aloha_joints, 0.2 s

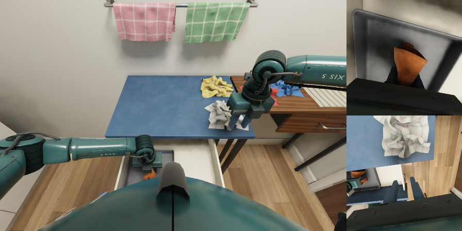R joints 103 53 -110 115 -86 78 55, 410 -220 285, -2 1 -100, 8 -100 -1, 32. L joints 53 30 -96 97 -127 71 -105, 358 98 28, 0 0 -100, 0 -100 0, 27. Torso joints 365. Base. Head 0 48. Camera 108 0 666, 67 0 -74, 0 -100 0
[0.921, 0.520, -1.684, 1.691, -2.218, 1.238, -1.826, 0.24, 1.795, 0.928, -1.916, 1.999, -1.496, 1.363, 0.953, 0.29, 0.365, 0.000, 0.000, 0.000, -0.002, 0.838]

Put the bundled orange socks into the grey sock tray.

[0.913, 0.508, -1.689, 1.671, -2.226, 1.236, -1.818, 0.22, 1.795, 0.928, -1.916, 1.998, -1.496, 1.363, 0.952, 0.29, 0.365, 0.000, 0.000, 0.000, -0.002, 0.837]
